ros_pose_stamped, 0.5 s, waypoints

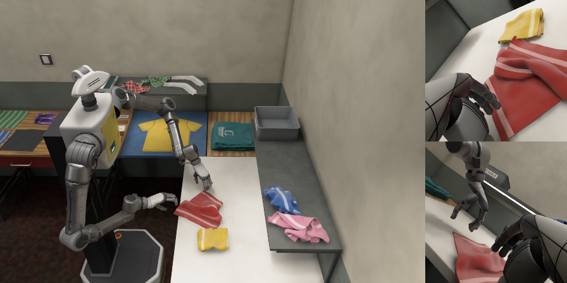R 374 -35 83, 55 21 -81, 76 28 59, 57, tips 13 14 134, 24 88 135, 7 88 135, -11 88 131. L 544 138 63, -4 3 -100, -72 69 5, 61, tips 12 -13 134, 25 -90 136, 7 -90 135, -11 -90 131. Base. Camera 629 -1286 1485, -1 80 -61, 100 1 0
right_pose: {position: {x: 0.3736, y: -0.0350, z: 0.0829}, orientation: {x: 0.543, y: 0.781, z: 0.254, w: 0.176}}
right_gripper: {position: 0.0572}
right_thumb: {thumb_x: 0.0126, thumb_y: 0.0143, thumb_z: 0.1342}
right_index: {index_x: 0.0244, index_y: 0.0876, index_z: 0.1353}
right_middle: {middle_x: 0.0067, middle_y: 0.0878, middle_z: 0.1353}
right_ring: {ring_x: -0.0113, ring_y: 0.0883, ring_z: 0.1311}
left_pose: {position: {x: 0.5441, y: 0.1383, z: 0.0628}, orientation: {x: 0.394, y: -0.919, z: -0.023, w: 0.009}}
left_gripper: {position: 0.0610}
left_thumb: {thumb_x: 0.0123, thumb_y: -0.0126, thumb_z: 0.1342}
left_index: {index_x: 0.0249, index_y: -0.0898, index_z: 0.1356}
left_middle: {middle_x: 0.0067, middle_y: -0.0898, middle_z: 0.1352}
left_ring: {ring_x: -0.0114, ring_y: -0.0903, ring_z: 0.1314}
base: {forward: 0.0000, left: 0.0000, turn_left: 0.000}

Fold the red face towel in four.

right_pose: {position: {x: 0.3879, y: -0.0300, z: -0.0029}, orientation: {x: 0.545, y: 0.780, z: 0.253, w: 0.177}}
right_gripper: {position: 0.0573}
right_thumb: {thumb_x: 0.0130, thumb_y: 0.0141, thumb_z: 0.1342}
right_index: {index_x: 0.0244, index_y: 0.0877, index_z: 0.1353}
right_ring: {ring_x: -0.0113, ring_y: 0.0884, ring_z: 0.1311}
left_pose: {position: {x: 0.5441, y: 0.1381, z: 0.0629}, orientation: {x: 0.394, y: -0.919, z: -0.023, w: 0.009}}
left_gripper: {position: 0.0613}
left_thumb: {thumb_x: 0.0119, thumb_y: -0.0124, thumb_z: 0.1341}
left_index: {index_x: 0.0249, index_y: -0.0900, index_z: 0.1356}
left_middle: {middle_x: 0.0066, middle_y: -0.0900, middle_z: 0.1352}
left_ring: {ring_x: -0.0114, ring_y: -0.0904, ring_z: 0.1314}
base: {forward: 0.0002, left: 0.0000, turn_left: 0.000}
